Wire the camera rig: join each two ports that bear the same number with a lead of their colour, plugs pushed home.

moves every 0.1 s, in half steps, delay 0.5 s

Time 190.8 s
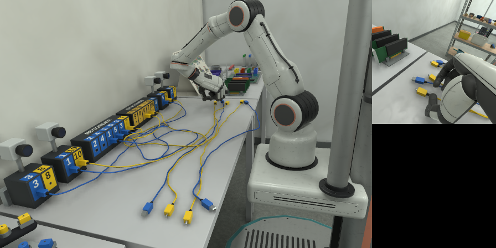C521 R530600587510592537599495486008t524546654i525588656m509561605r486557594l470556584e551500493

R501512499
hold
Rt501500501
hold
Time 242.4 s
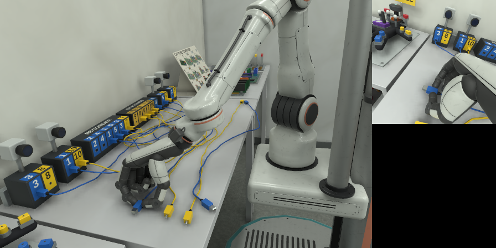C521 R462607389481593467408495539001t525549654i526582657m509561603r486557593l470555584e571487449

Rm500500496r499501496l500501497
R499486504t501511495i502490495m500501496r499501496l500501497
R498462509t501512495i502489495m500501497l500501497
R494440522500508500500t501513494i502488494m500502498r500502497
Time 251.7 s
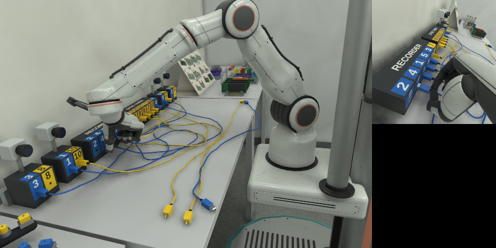C521 R430599463468593519535493593000t524556655i527576658m509561596r486557587l470557578e533502443

R476496508t503517491i504481488m500502498r499502498
R479498508t503514493i503483490m500502499r499502499l500500499
Rt503511495i503486492m500500501r500501500l501499501
Rt502508497i502488494m500499503r500500502l501499502
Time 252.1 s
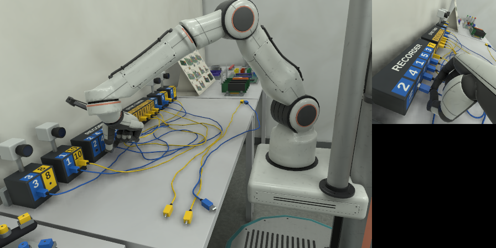C521 R429599463468593519536493593000t524558653i527575657m509562591r486558582l469559574e533502443

Rt502507497i502489494m500499504r500499503l501499503
R481500507t502508497
R476500508t502509496i502488493m500500502
R474500509i503487493r500500501l501500501
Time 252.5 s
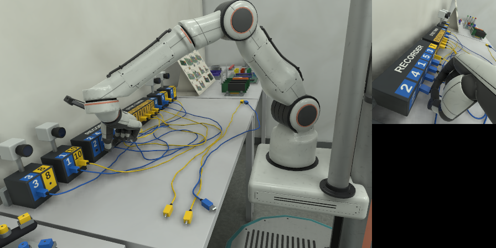C521 R428599464468593519535493593000t524560653i527574656m509564589r485560580l469559572e532503443

Ri503486493
Rt502509496
Rt500507498i497488495
Rt500508497i496489495
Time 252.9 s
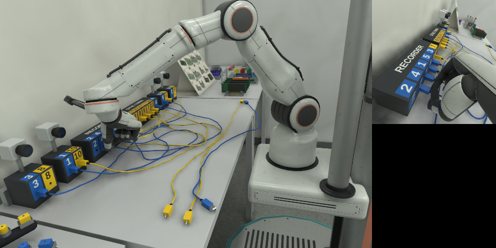C521 R428599464468593519535493593000t524560652i526575656m510563593r486559583l469558575e532503443

hold
R475504507501496499500t502505499i501491497m500500501
Rt501502500i501493498m499500502r500499501l501499501
R471504509t501500500i500495499m499500503r500499502l501499503
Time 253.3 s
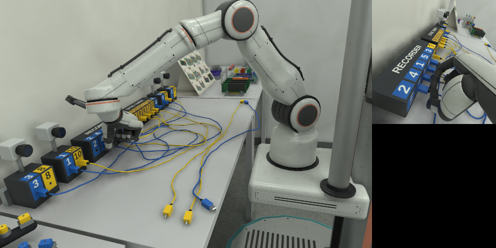C521 R429599464468593519537493593000t526559652i532574656m510563594r486560584l470558576e532503443

R467504510i501495499m500500504r500499503
Rm500500504r500499503l500499503
Rt501501501
hold
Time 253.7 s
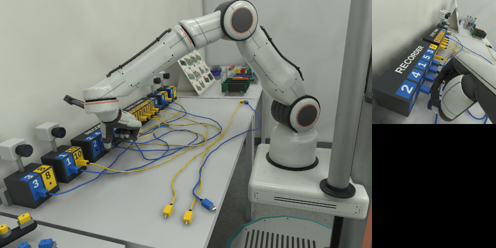C521 R428598464468593519535493593000t524559652i527575656m510562594r486560584l470558576e532503443

Rm500500501r500500501
Rl501500501
hold
R469502510m500500501
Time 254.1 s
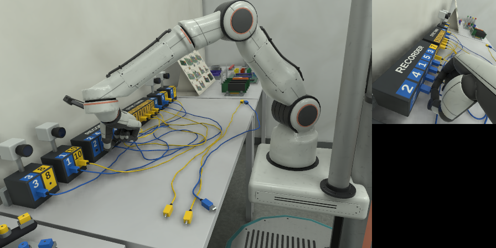C521 R427598464468593520535493593000t524559652i527576655m509562599r486558588l469556580e531504443

R483500507t501498501i500498500m500500502r500500501l500500501
R499498501500500500500t501492502i499505501m500500503r500500503l500500502
R503500500t501488503i499510501m500500503l500500503
R503500503t500489501i498511500m499500503r500500503
Ri499509500m499500503r500499502l501500502
Ri500503500
hold
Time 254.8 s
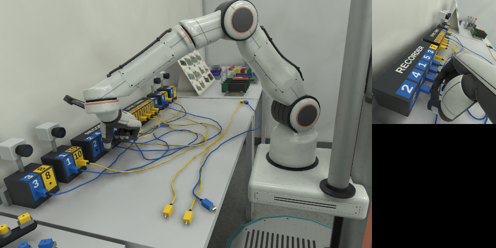C521 R427598464467592519535493593000t524558653i526576656m509562601r486558590l470556581e532503443

hold
R514480496
R528464487499496501500
R542454474499488501500
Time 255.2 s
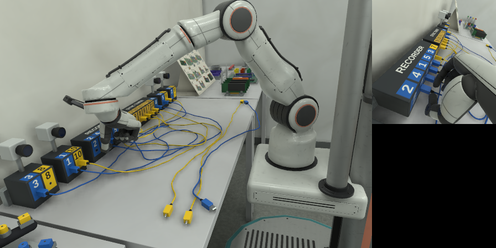C521 R427598464468593520535493593007t524546654i525588656m509562605r486557593l470556584e532503443

R552456460499478499500
R550468453499470499500
R544486451497466497500
R538498451497466497500
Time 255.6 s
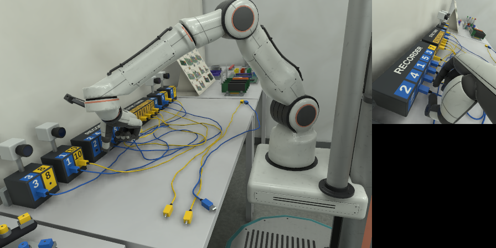C521 R429596463468593519535493593008t524545654i525588656m508562605r486557594l470556585e533502443

R536498454497464497500
R536498454496464499500
R536498454496464499500
R536500451496464499500
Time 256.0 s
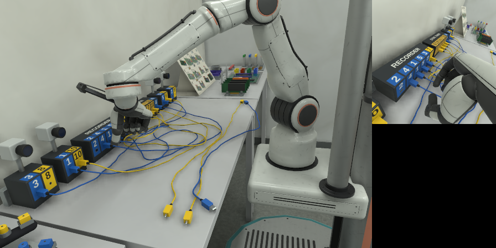C521 R439589454465593512517494598008t524545654i525588656m508562605r486557594l470556585e548494445

R536500451496464496500
R536500454496464496500
R534498456496464499500
R534498456496464499500
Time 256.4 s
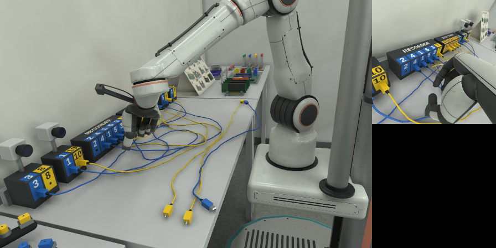C521 R447589443464593501491495599008t524545654i525588656m508562605r486557594l470556585e561489447

R533500454496464499500
R533500451496464499500
R531500453497464497500
R533500454496464496500
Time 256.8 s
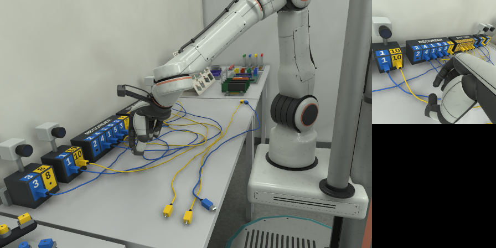C521 R454589432467594490464498593008t524545654i525588656m508562605r486557594l470556585e572487452

R533500454494464497500
R533502451496464499500
R535506449496464499500
R538512446494464497500
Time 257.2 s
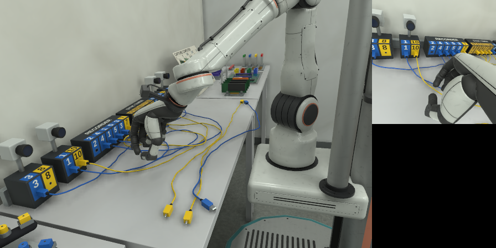C521 R461590421472594480440499580008t524545654i525588656m508562605r486557594l470556585e581486456

R539518444496464496500
R541528440497464497500
R542536441496468499500
R537536450496476499500
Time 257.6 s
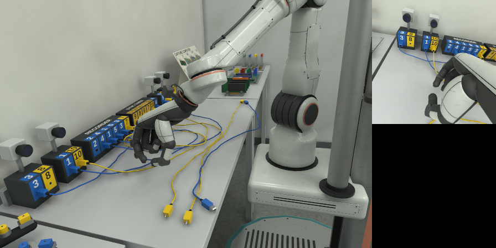C521 R469591409480594471421502561008t524545654i525588656m508562605r486557594l470556585e588487461

R528532463497482497500
R515518481
R505506497
R500500503497500500500
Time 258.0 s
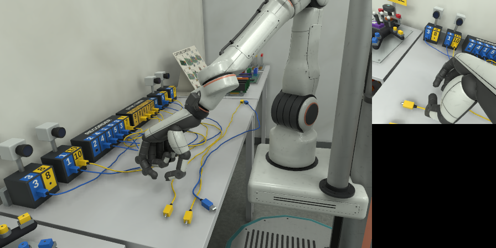C521 R478596396490593466408504538008t524545654i525588656m508562605r486557594l470556585e590487463

hold
hold
hold
hold
